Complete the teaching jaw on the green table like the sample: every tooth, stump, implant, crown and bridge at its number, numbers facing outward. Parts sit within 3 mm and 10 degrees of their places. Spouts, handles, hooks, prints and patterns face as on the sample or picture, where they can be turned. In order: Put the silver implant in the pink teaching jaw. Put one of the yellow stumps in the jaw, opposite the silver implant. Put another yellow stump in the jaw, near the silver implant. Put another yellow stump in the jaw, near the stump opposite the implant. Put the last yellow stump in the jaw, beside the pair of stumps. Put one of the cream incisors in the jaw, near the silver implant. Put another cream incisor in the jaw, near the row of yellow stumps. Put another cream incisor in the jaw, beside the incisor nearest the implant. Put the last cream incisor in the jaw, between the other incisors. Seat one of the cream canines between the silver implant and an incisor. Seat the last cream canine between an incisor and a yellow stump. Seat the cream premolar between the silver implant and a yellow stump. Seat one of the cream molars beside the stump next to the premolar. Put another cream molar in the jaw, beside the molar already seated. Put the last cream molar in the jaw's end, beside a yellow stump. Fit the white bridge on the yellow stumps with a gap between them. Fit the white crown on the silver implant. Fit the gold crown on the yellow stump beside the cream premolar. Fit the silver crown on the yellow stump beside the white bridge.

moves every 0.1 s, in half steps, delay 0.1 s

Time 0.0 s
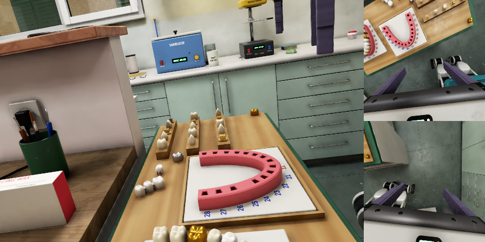C518 R604515546500600500536500593128e677465553 L564515378500600500536500593128e603453314

hold
B501500496
B503500484
B506500468
R502502502 B508500454
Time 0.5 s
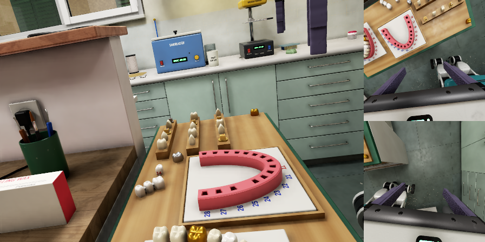C518 R607515548500600500539500592128e679465553 L562515381500600500540500592128e600453315

L500500504 B510499444
R502500502 B512499436
L500500502 B513499432
B513499432
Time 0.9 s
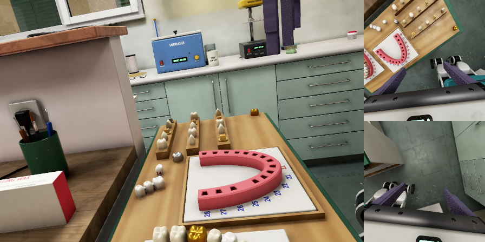C518 R627515559500600500555500583128e697465551 L552515403500600500555500583128e580452330

B512499435
B510500443
B508500454
B506500468
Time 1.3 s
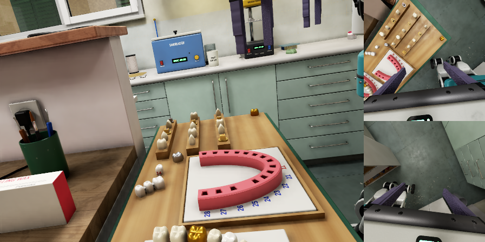C518 R649515566500600500570501571128e717466545 L546515427500600500570500571128e558452351

R498500498 L500500498 B503500483
hold
R498498498 L500500496
hold
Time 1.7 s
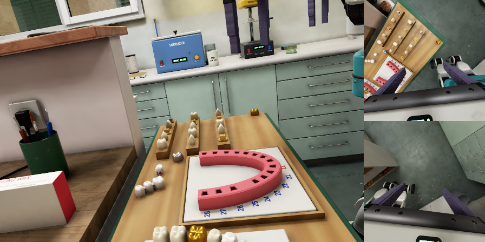C518 R655515567500600500573500568128e723465542 L545515433500600500573500568128e552452358

hold
hold
hold
hold
L492500504500502500460
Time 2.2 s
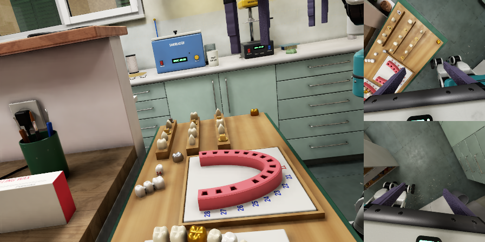C518 R654515567500600500573500568128e723465542 L545515432500600500573500568128e552453358

L480500510500504500460
L454502521500510500460
L425508535500520500500
L403526549500530500460
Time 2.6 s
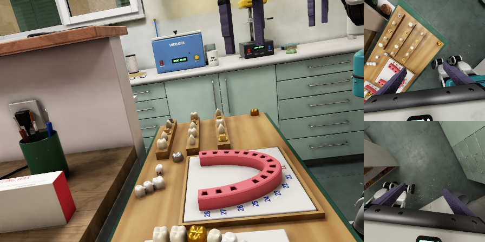C518 R654515567500600500573500568128e723465542 L540515435500600500576500565111e551452361

L389546554500540502460
L383568556502550502460
L383584556502554502460
L383590556502554502467
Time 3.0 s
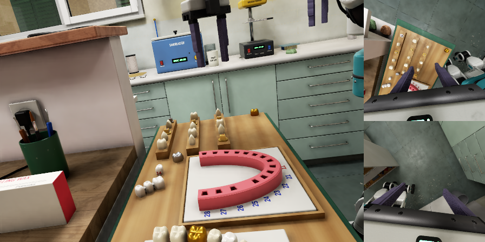C518 R654515567500600500573500568128e723465542 L517525446501600500592499540061e542454376

L383590556502550502500
L387590554502540504500
L399590549502532504500
L425580537502522504500
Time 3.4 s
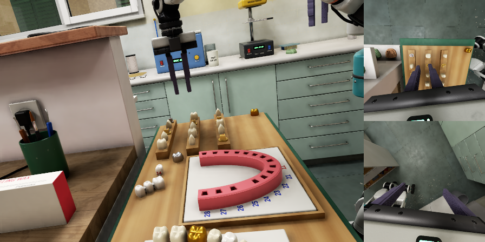C518 R654515567500600500573500568128e723465542 L492545458501600499600499504028e532464397

L454566523502510502500
L478540512502504502500
L492516504
L498502502
